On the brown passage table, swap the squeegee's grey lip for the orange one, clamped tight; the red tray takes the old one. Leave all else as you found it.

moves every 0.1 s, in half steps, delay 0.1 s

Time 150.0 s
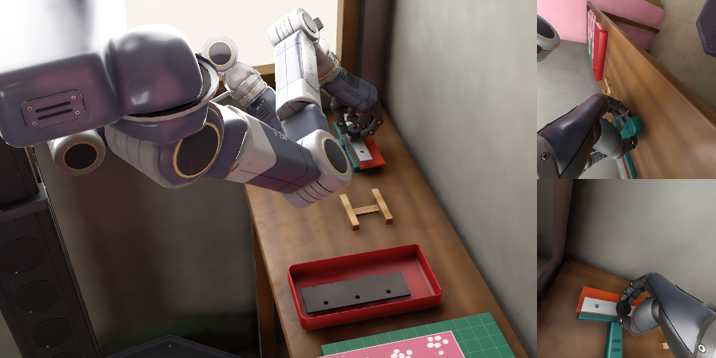C541 R532698509500600500597500476021t514529624i524564625m506565625r490542557l478541551e506660438 L505705503559576528469488595026t515475624i523433625m506433625r490457556l478458551e404686487

R499498498498574501500
R496498497498534501500
Rt505524492i498490497m499488495r500501499
Rt504519494i498492498m499490496
hold
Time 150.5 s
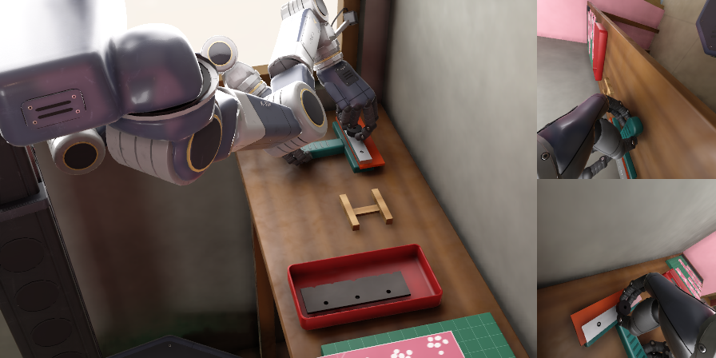C541 R532698509500600500571500430021t514529624i524564625m506565626r490543556l478541551e499651452 L505705503558576528470488595026t515475624i523433625m506433625r490457556l478458551e404686487

hold
R499498498500498500500t502514496i499493498m500493497
R501498497500496500500t501505499i500497499m500497499
R501498497502492499500t500499500i500501500m500501500
R499498498502484499500t500498500i500502500m500502500
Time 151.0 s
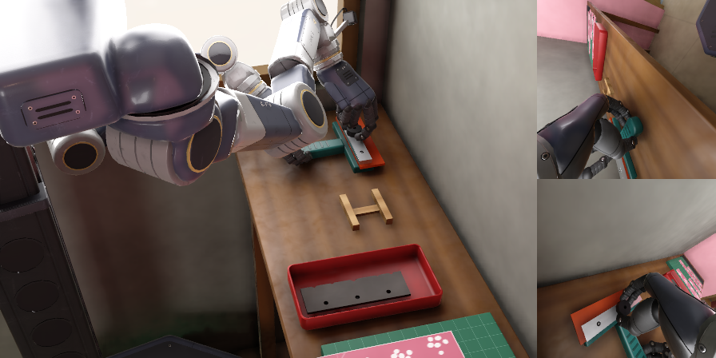C541 R532698509500600499573500431022t515528624i524565625m506565626r490543556l478541551e499651451 L505705503559576528470488595026t515475624i523433625m506433625r490457556l478458551e404686487

R499498498500452500500t500498500i500504500m500504500
R501500497500418500500t500497500i500504500m500504500e540548428
R500500496500402500500t500495500i500504500m500505500r500498504l500500503
R497500495500398500500m501503500r500499503l500499503
R496498497500398500500t500498500r500498507l501498506
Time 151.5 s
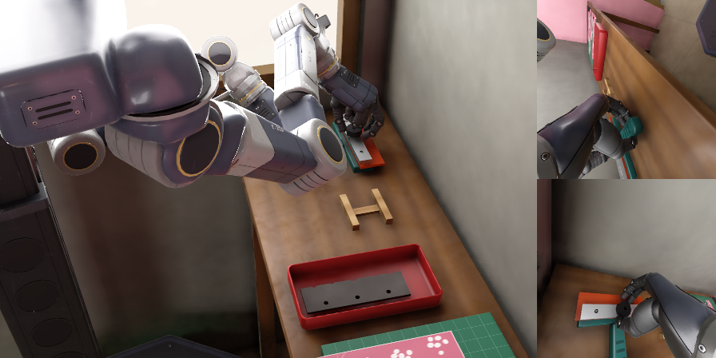C541 R532698509500600500598500480032t515523625i524570625m506571626r490542556l478541551e506661437 L505705503558576528470488595026t515475624i523433625m506434625r490457556l478458551e404686487

R497498499500400500500r500499504l500499504e528524414
R497500499501400502500t500501500l500500503
R499500498501398502500r500500502l500500502
R499498498500398500500e528494441
R501498497500400500500r500500502
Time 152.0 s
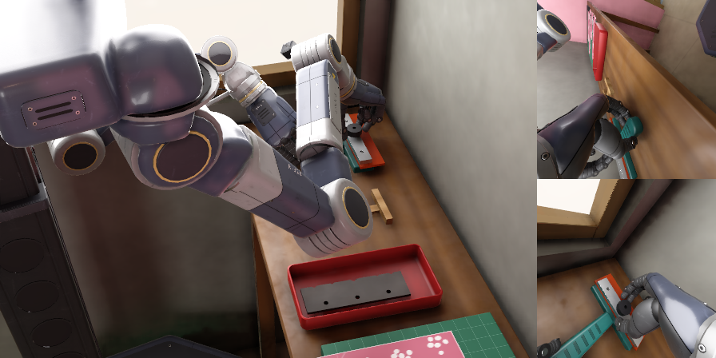C541 R531699509500600500571500571035t515522624i524571625m507572626r490541563l478540557e513667414 L505705503558576528469488595026t515475624i523433625m506434625r490457556l478458551e404686487

R502498499501404502500r500500502l500500501
R502498499501408502500
R502498499501408502500 Lt504466487i498517495m499517493
R500498500501408502500
R498496501501432502500
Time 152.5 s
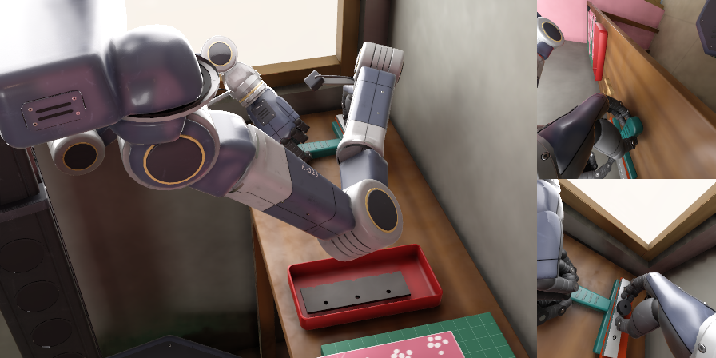C541 R532699509501600499486501599035t515522624i524571625m507572626r490541565l478540559e522660409 L505705503558576528469488594026t516475624i524433625m506434625r490457556l478458551e404686487

R498494501501470502500
hold
R499498498
hold
hold
R497500499500502500500t500505500i500495500m500494500
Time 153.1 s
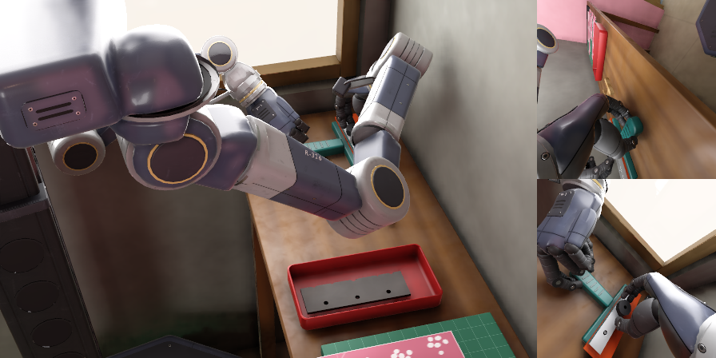C541 R532698509500600500457500590035t515522624i524571625m507572626r490541565l478540559e523656414 L505705503558576528470488595026t516475624i524433625m506434625r490457556l478458551e404686487

R497500499500504500500t500506500i500494500
R499500498500506500500t500508498i499496499m500496498
R499498498500506500500t500503500i500497500m500496500
R499498498500510500500t500504499i500497499m500496499
R499498498500520500500t501514496i499492498m499491497r500500498l501500498
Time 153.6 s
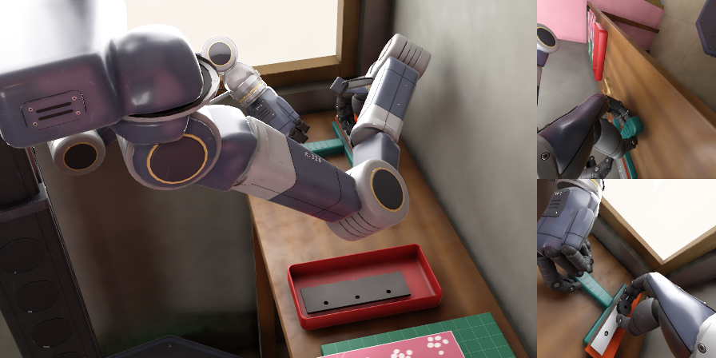C541 R532698509500600500460500592025t515527624i524567625m507568625r490541565l478540559e523657413 L505705503558576528470488595026t516475624i524433625m506434625r490457556l478458551e404686487

R499500498500548500500t502524492i498488497m499487495r500500497
R499498498499576498500t503526491i498487496m499486494l501500497
R499498498499588498500t503522493i498489497m500488495r500500497e483526480
R499498498502590499500t503525491i498488496m499487494r500500497l500500498
R499498498502594499500m499487495l500500498
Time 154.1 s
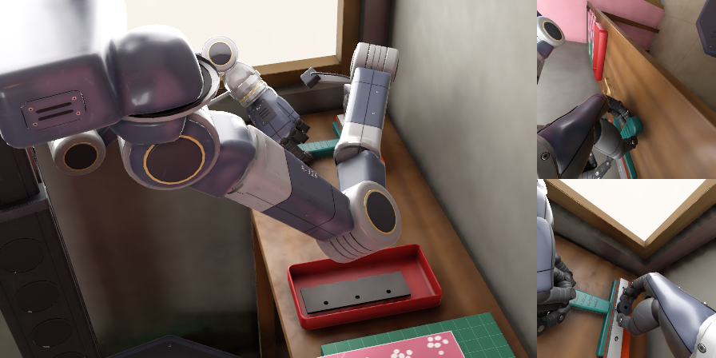C541 R532699509500600499512501599022t515529624i524564625m506566625r490540562l479540556e520662408 L505705503559576528470488595026t516475624i524433625m506434625r490457556l478458551e404686487

R500498500500598500500r500500497l500501498
R500498500500600500500l500501498e477504556
R500498500499600498500
R500498500499602498500r499501498l500501498
R499498498499602498500e475474589
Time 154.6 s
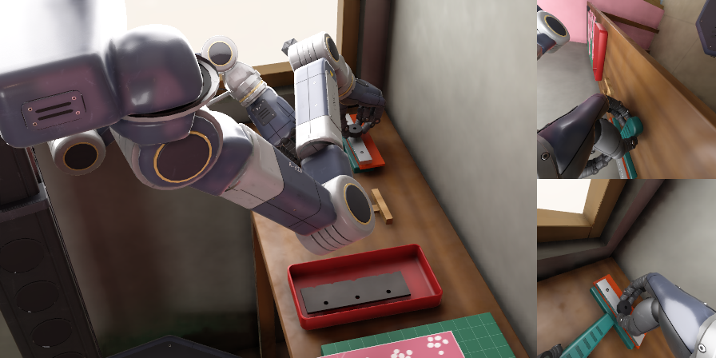C541 R532699509499600500587500550021t515529624i523564625m506566625r491540559l479541553e512666419 L505705503559576528470488595026t516475624i524433625m506433625r490457556l478458551e404686487

R499498498499600498500
R499498498500600500500t502521493i499490497m500489496r500501499l500501499
R499496498500598500500t502518494i499492497m500490496
R499496498500596500500r500501499l500500499
R499498498500572500500t502520494i498491498r500501499
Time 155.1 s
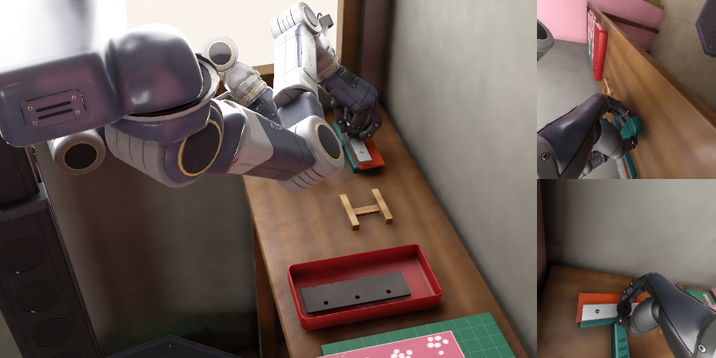C541 R532699509500600500590500457022t515529624i524564625m506566625r490542556l478542551e503657443 L505705503558576528470488595026t515475624i524433625m506433625r490457556l478458551e404686487

R498498496500534500500t503522492i498490497m500488495
Rt503520494m500489496
Rt502518494i499491497m500490496
Rt502517495i499492498m499491496
hold
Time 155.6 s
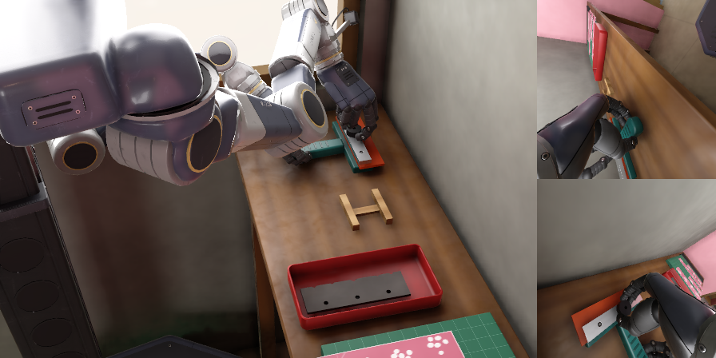C541 R532698509500600500571500430022t515528624i524564625m507566625r490543556l478542551e499651451 L505705503558576528470488595026t515475624i524433625m506433625r490457556l478458551e404686487

hold
R498498496500498500500t501509498i499496499m500495499
R498498496500496500500t500500499i500500499m501500500
R498498496500492500500t500499500i500501500m500501500
R499498498500484500500t500498500i500503500m500503500
R499498498500452500500t500497500i500504500m500504500e527528460
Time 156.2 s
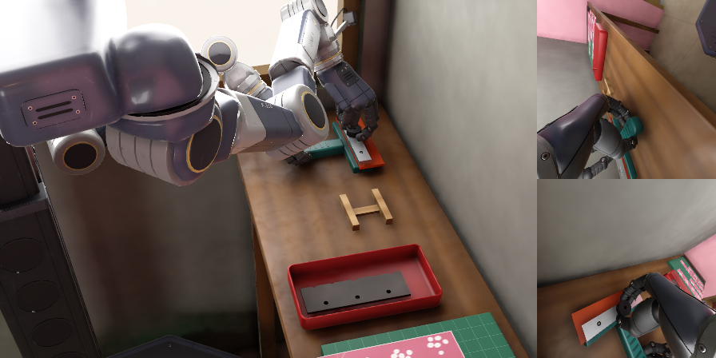C541 R532699509500600500573500431025t515527624i524566625m507567626r490543556l478542551e500652450 L505705503558576528470488595026t516475624i524433625m506433625r490457556l478458551e404686487

R499498498500416500500t499497500m500504500
R500500496500402500500
R498498496500400500500i500501500r500500503l501498504
R497498499500398500500t500499500i500501500r500499503l500499503e535532410
R497500499500398500500r500498507l501498506
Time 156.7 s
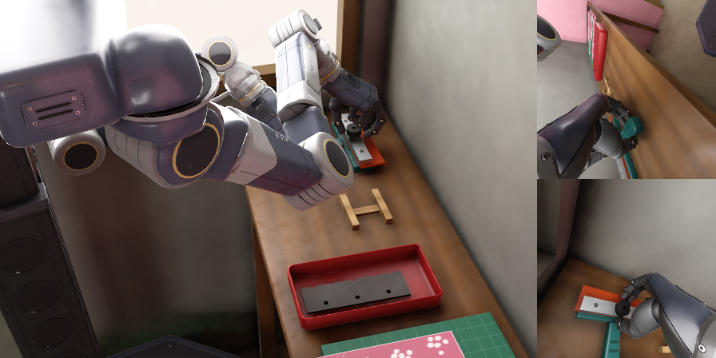C541 R532698509500600500600500500033t515523624i524570625m506571626r490543556l478541551e508663432 L505705503558576528470488595026t516475624i524433625m506434625r490457556l478458551e404686487

R499500498501400502500r500499504l500500503
R499498498501400502500r500500504l500500503e525508425
R499498498501400502500r500500502l500500502
R499498498501400502500r500500502
R502498499503404501500r500500502
